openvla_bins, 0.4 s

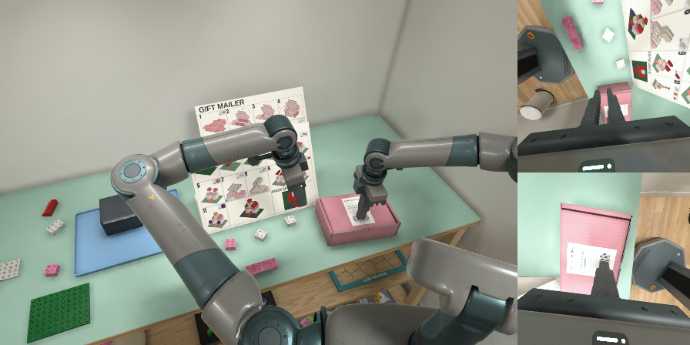R 329 136 1146, 1 71 70, 17 69 -70, 0. L 119 77 1030, 27 66 70, -17 -69 71, 16. Base. Camera 987, -1 -72 -70

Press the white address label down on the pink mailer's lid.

128 131 130 128 128 128 0 128 128 128 128 128 128 32 128 128 128
